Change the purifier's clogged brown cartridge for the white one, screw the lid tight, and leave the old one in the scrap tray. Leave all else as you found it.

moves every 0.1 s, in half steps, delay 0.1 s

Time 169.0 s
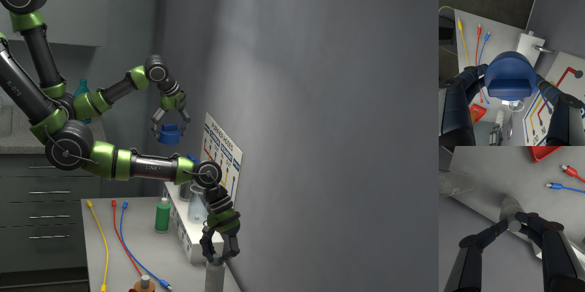C522 R529683518500600500414500551010t500487643i512514646m488515646e428616517 L482644635500600500589500546071t500543645i512455646m488454646e391632622

R466404531
R451394548500500502500
R438396565
R434398576501500502500
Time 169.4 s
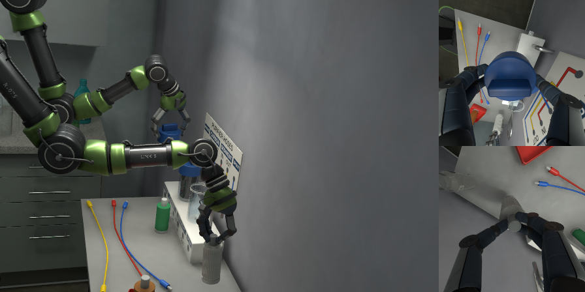C522 R523668524500600500414500551010t500487643i512514646m488515646e422620519 L482644635500600500589500546071t500543645i512455646m488454646e391632622

R432404584501500504500
R434408591
R439412596501498504500
R445416604503498505500
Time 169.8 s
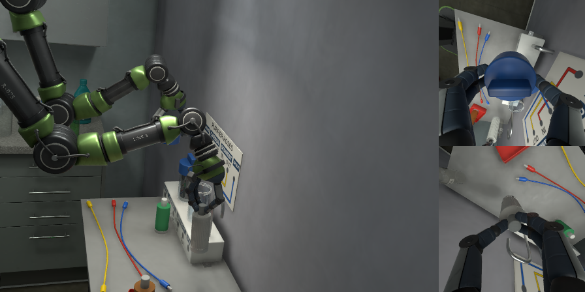C522 R513654537499600501414499551010t500487643i512514646m488515646e418622523 L482644635500600500589500546071t500543645i512455646m488454646e391632622

R452418610
R459422613503498505500
R468426618
R480430623503498505500
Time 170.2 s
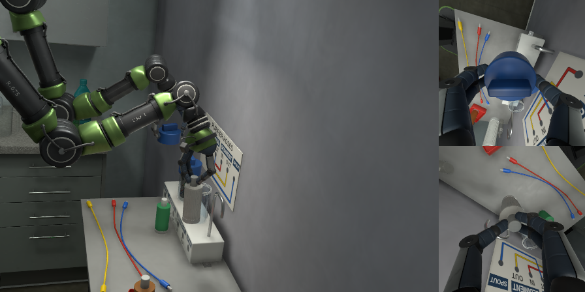C522 R506641555497600502413496550010t500487643i512514646m488515646e419619531 L482644635500600500589500546071t500543645i512455646m488454646e391632622

R493438626503498505500
R505444629503498505500
R519454629503496505500
R532466626503496505500
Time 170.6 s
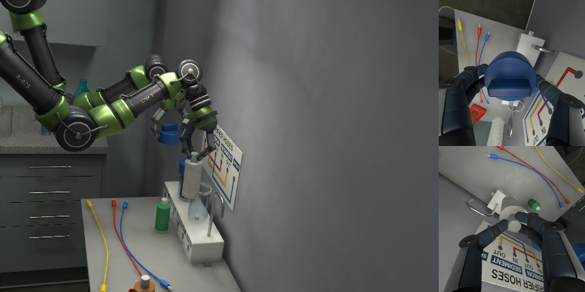C522 R507633575494600503413494549010t500487643i512514646m488515646e426611542 L482644635500600500589500546071t500543645i512455646m488454646e391632622

R540482611503494503500
R541498593
R530512561502496500500
R518520533502496500500t500523488m500476489
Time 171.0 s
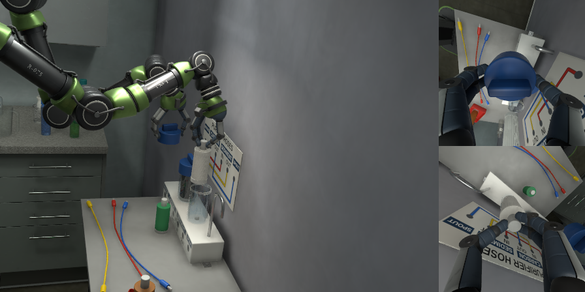C522 R513632591492600503412492546010t500487643i512514646m488515646e432600551 L482644635500600500589500546071t500543645i512455646m488454646e391632622

R507516512
R501510502
hold
hold
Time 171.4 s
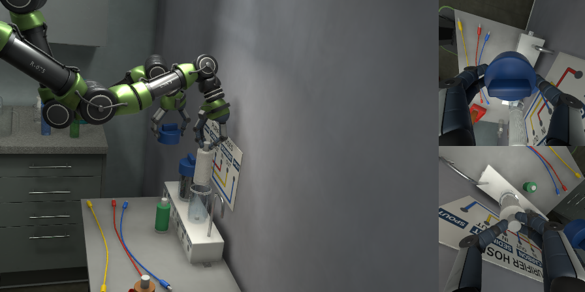C522 R514634593492600504411491545010t500487643i512514646m488515646e433598552 L482644635500600500589500546071t500543645i512455646m488454646e391632622

hold
hold
hold
R497498495
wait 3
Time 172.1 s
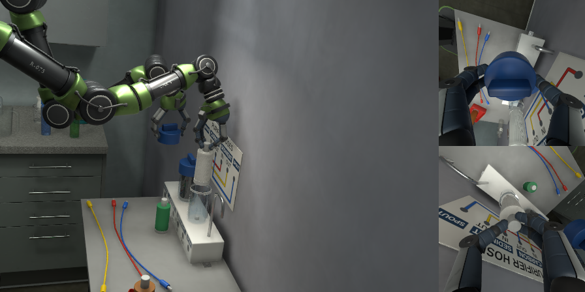C522 R514634592492600504411491545010t500487643i512514646m488515646e433599552 L482644635500600500589500546071t500543645i512455646m488454646e391632622

R497502495500500498500
R495506495499500496500
R495512495
R495516497
R497520497
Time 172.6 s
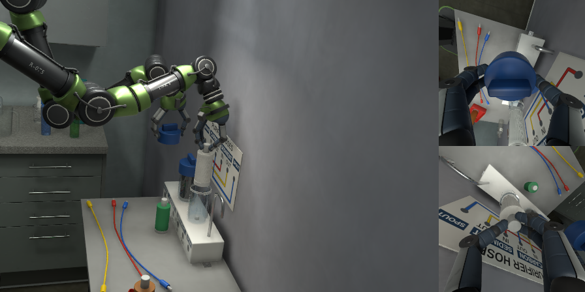C522 R514636592494600504411493545010t500487643i512514646m488515646e432600551 L482644635500600500589500546071t500543645i512455646m488454646e391632622

R497522497
R497522497
R495526497
R495536495t500523489m500475488
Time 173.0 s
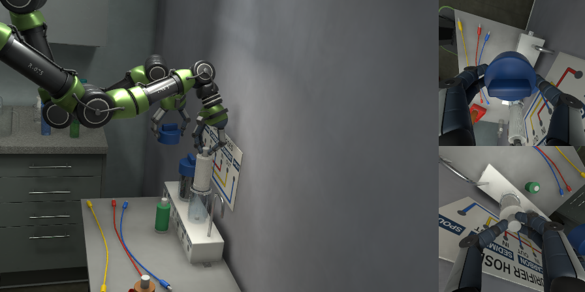C522 R514639592494600503411493545010t500487643i512514646m488515646e431601551 L482644635500600500589500546071t500543645i512455646m488454646e391632622

R495548495
R495560495
R493582494
R495594495
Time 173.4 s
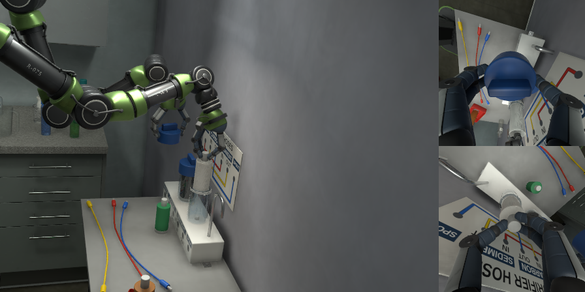C522 R514644592495600504411494545010t500487643i512513645m488515645e430602550 L481644635500600500589500546071t500543645i512455646m488454646e391631622

R499598496
R499590496
R497576495
R495556495
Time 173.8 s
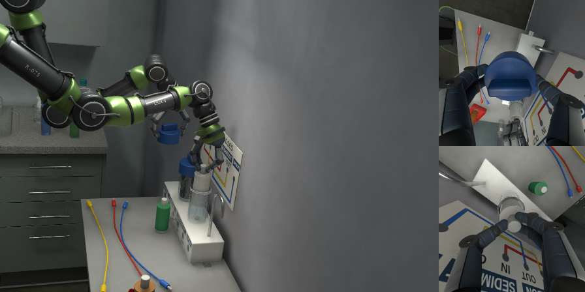C522 R514656592494600504411493545010t500487643i512513645m488515645e430603550 L481644635500600500589500546071t500543645i512455646m488454646e391632622

R493538494
hold
hold
hold
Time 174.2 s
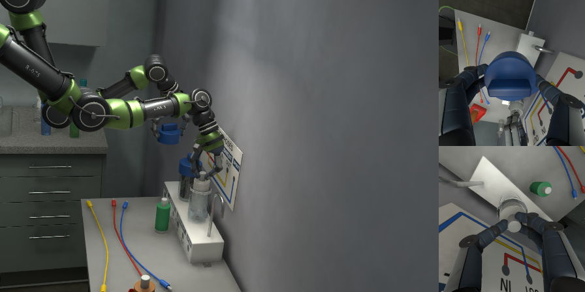C522 R514660592495600504411493545010t500487643i512513645m488515645e430603550 L481644635500600500589500546071t500543645i512455646m488454646e391632622

hold
R493524496
R492530498
R492540498
R492544498
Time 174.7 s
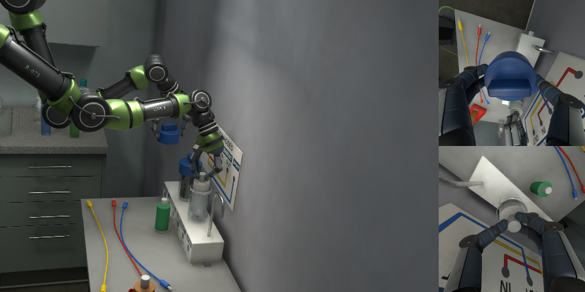C522 R514661592495600504411493545010t500487643i512513645m488515645e430603550 L481644635500600500589500546071t500543645i512455646m488454646e391632622

R493548496
R493550496
R493548494
R493546494
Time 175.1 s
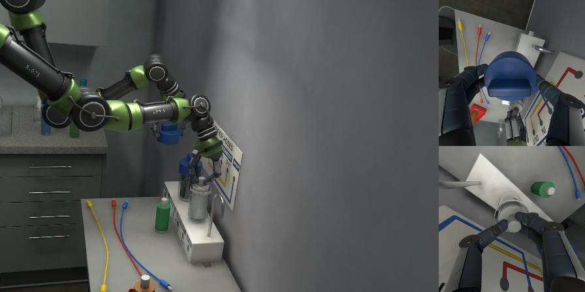C522 R514666592495600504411493545010t500487643i512513645m488515645e430603550 L481644635500600500589500546071t500543645i512455646m488454646e391632622

R493536494
R493528494
Rt500525486i500478490m500478490
hold
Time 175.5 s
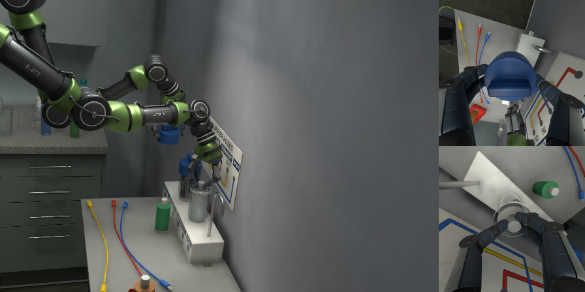C522 R514669592495600504411494545009t500487643i512513645m488515645e430603550 L481644635500600500589500546071t500543645i512455646m488454646e391631622

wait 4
R493518496t500513494i500488496m500488496
R495512497t500501500i500499500m500499500
R497506497t500499500i500501500m500501500
R497502497t500498500i500503500m500503500
R499500498t500497500i500503500m500503500
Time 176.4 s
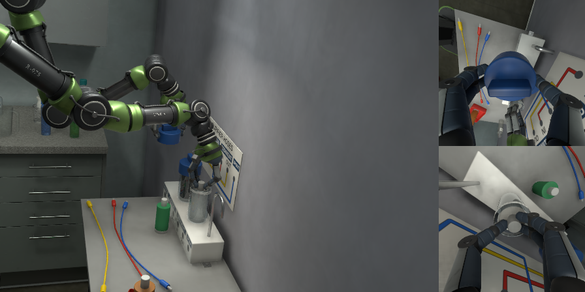C522 R514669592494600504411493545014t500485643i512516646m488517646e430603550 L482644635500600500589500546071t500543645i512455646m488454646e391632622

R499494498t500493501i500508500m500507500
R499490498t500490502i500509501m500508501
R497486497t500489503i500508501m500506501
R497478497t500489503i500504501m500503501
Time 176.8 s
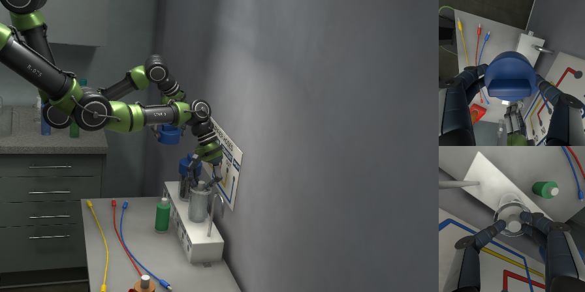C522 R514668592494600503411493545027t500479644i512524646m488524646e430603550 L481644635500600500589500546071t500543645i512455646m488454646e391632622

R499468496t500489502i500501500
R499454496t500491501
R498444491500496500500t500498500
R498434475500492498500t500503500
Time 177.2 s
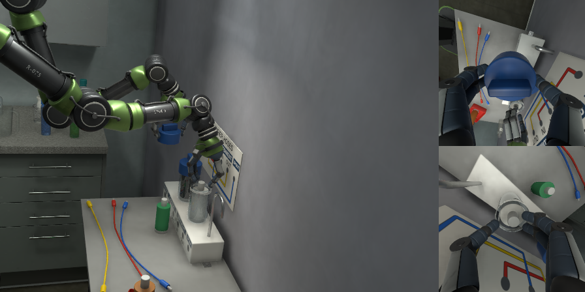C522 R514662592494600504411493545039t500469646i512525646m488525647e429603550 L482644635500600500589500546071t500543645i512455646m488454646e391632622

R496430451500486498500t500505500
R495434420499484496500
R497440396499482496500 L499498496
R497450380497484495500 L508498485500498500500
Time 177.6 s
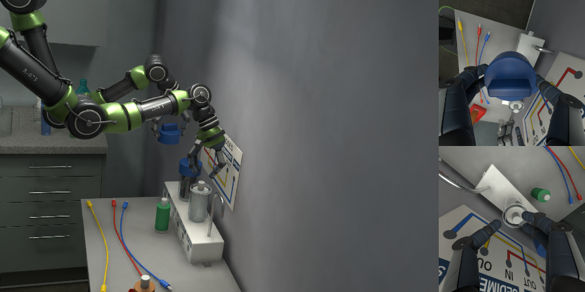C522 R514652583496600503408495538034t500474646i512524646m488525647e427609544 L481644635500600500589500546071t500543645i512455646m488454646e391632622

R498456370497484495500 L520500470502492500500
R499462366497486495500 L539502442502486500500
R499468364497486495500 L558504418500480500500t500466492i500528495m500529495
R497472363497486495500 L573508397500474500500
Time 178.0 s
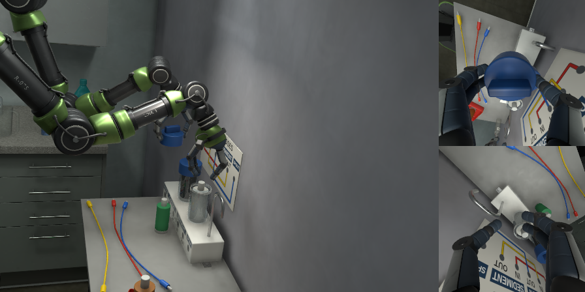C522 R514646563498600502405498530034t500474646i512524646m488525647e423616534 L487644629499600500586501551071t500543645i512455646m488454646e396630620

R497476363497486497500 L582512387500470498500
R498478370499488498500 L587516382500466498500
R499482380499490498500 L588522380500464498500
R500486403498492500500 L587532382500462498500
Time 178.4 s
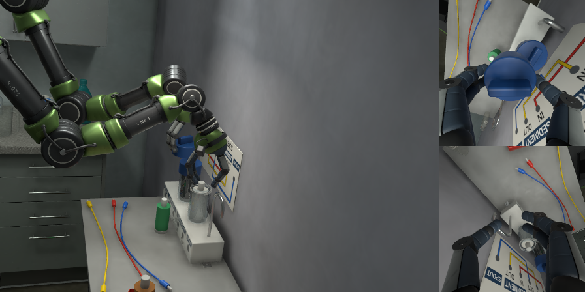C522 R515642542500600501403500524034t500474646i512524646m488525647e420620524 L500647611499600500576501565071t500543645i512455646m488454646e408624612

R500490428498494500500 L582542388500460498500
R498494458 L566554411500460498500
R497496479500498500500 L549560436500462498500
L528560464500472498500
